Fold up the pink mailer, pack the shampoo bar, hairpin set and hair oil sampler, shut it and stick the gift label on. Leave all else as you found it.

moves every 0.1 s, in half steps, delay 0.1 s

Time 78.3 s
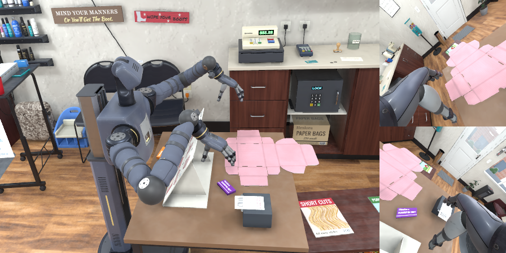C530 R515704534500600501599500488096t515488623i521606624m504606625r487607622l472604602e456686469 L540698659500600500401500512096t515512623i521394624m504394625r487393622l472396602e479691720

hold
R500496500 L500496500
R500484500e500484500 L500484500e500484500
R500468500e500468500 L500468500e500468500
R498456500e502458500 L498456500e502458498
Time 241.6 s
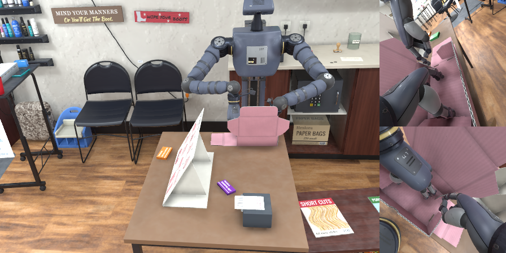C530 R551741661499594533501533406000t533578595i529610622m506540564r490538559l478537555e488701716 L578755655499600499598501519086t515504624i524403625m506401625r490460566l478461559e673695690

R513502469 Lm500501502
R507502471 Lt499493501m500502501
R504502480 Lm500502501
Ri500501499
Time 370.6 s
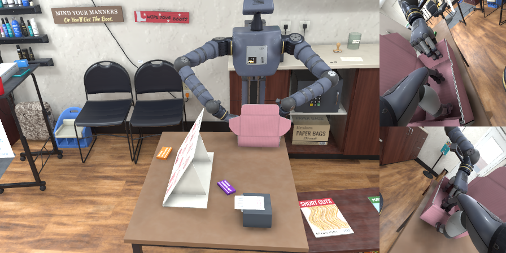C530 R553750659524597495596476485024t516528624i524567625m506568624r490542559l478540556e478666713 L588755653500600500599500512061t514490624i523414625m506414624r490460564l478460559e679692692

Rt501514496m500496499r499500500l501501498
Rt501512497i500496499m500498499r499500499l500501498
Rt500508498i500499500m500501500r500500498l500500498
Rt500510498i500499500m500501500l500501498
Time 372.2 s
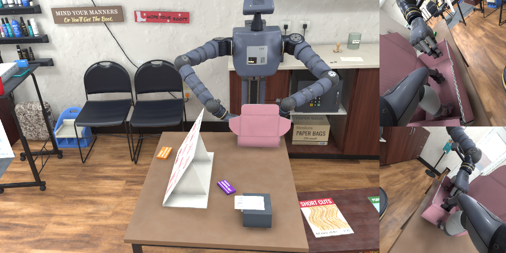C530 R552749660520598497597480486015t515535623i524565625m506565625r490542558l478541553e478664712 L588755653500600501599500512061t515490624i523414625m506414624r490460564l478460559e679692692

Rt503528487m500484493
Rt504529487
Rt504530486i498481493
R492498499t504531485i498480492m498483492r500500499l500501499
R492494501502502502500
R492492499t504532484i497479492m498482492
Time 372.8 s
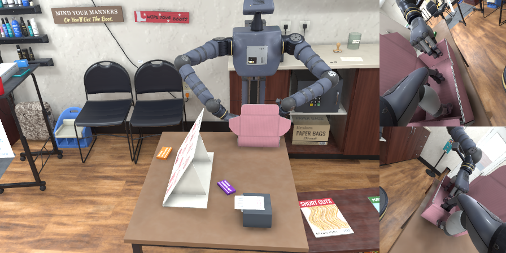C530 R552749660519598498597481485014t515535623i524565625m506565625r490542557l478542551e478663712 L588755653500600501599500512061t515490624i524414625m506414624r490460564l478460559e679692692

R492490497500500504500
R494492497500500502500
R496494496500500498500
hold
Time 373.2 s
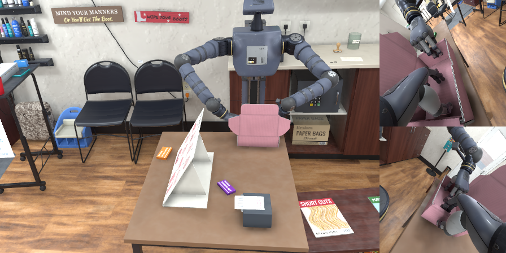C530 R551749660519598498597481485014t515535624i524564625m505564624r490542556l478542551e478662712 L588755653499600501599501511061t515489624i524413625m506413624r490460564l478460559e679692692

hold
hold
R498496496497502490500
R498498498496502480500
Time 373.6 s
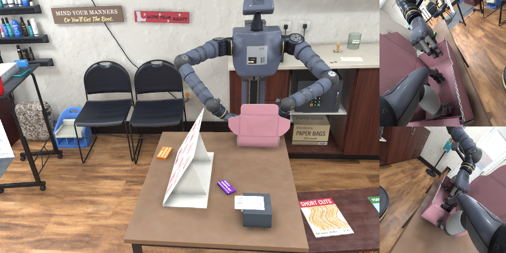C530 R551749660521598497596478485014t515535624i524564625m505564624r490542556l478542551e477664714 L588755653499600501599501511061t515489624i524413625m506413624r490460564l478460559e679692692

R494498499497502474500
R492496499497500474500
R492498497498500480500
R492498497499502488500
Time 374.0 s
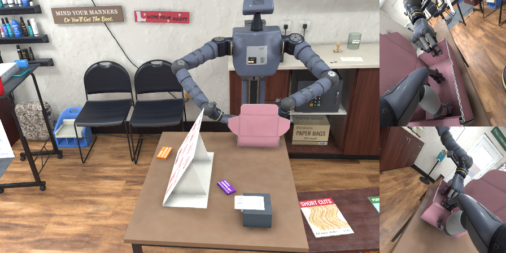C530 R551749660537593495592463486011t515535624i524562625m504562624r490543557l478542551e473673718 L588755653500600501599500511061t515489624i524413625m506413624r490460564l478460559e679692692

R492498497
hold
hold
R492498499501500486500
R492498499499500474500
